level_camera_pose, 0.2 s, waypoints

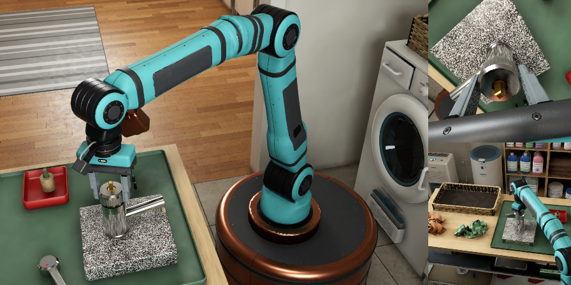R -217 709 832, 0 100 0, -99 0 14, 54. Camera 1712, 0 57 82, 100 -1 0
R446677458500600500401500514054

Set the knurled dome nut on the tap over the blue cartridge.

R446678458500600500401500514044
